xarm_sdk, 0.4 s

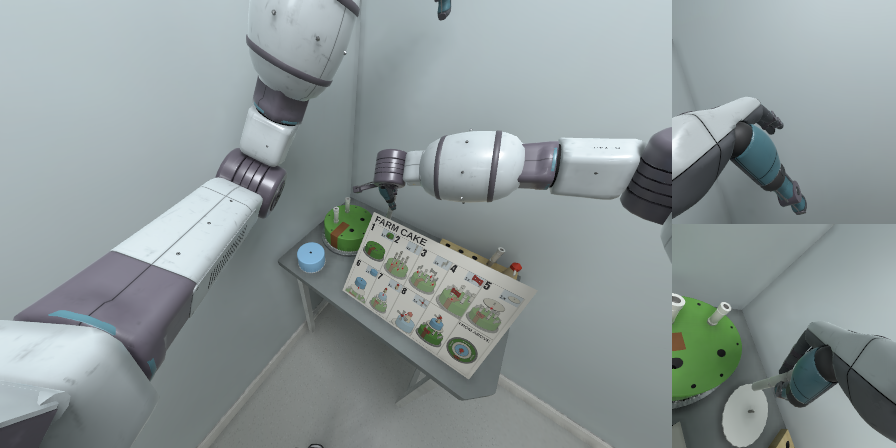R 761 -108 175, 8 -33 -94, 100 7 6, 3, tips 21 40 153, 24 72 155, 9 55 79. L 733 -119 718, 38 -55 -74, -79 22 -57, 119, tips 22 14 152, 30 -130 154, 6 -130 154. Base. Camera 123 11 689, 70 9 -71, 13 -99 0
right.set_servo_cartesian([760.7, -108.4, 175.1, 176.6, 19.8, 93.0])
right.set_gripper_position(21)
right.move_thumb(21.1, 40.3, 152.7)
right.move_index(24.4, 72.2, 154.7)
right.move_middle(8.8, 55.2, 78.7)
left.set_servo_cartesian([733.1, -119.2, 718.4, -142.7, -20.7, -120.8])
left.set_gripper_position(850)
left.move_thumb(21.5, 13.6, 151.9)
left.move_index(29.9, -129.6, 153.6)
left.move_middle(5.8, -130.1, 154.5)
base.move(0.0, 0.0, 0.0)

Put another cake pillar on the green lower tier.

right.set_servo_cartesian([778.2, -27.9, 169.2, 176.3, 19.9, 86.7])
right.set_gripper_position(3)
right.move_thumb(23.5, 57.3, 147.4)
right.move_index(26.9, 56.1, 149.1)
right.move_middle(8.8, 55.2, 78.6)
left.set_servo_cartesian([732.4, -119.4, 719.3, -142.5, -20.7, -120.9])
left.move_thumb(21.3, 13.5, 151.9)
left.move_index(29.9, -129.5, 153.6)
base.move(0.1, 0.0, 0.0)
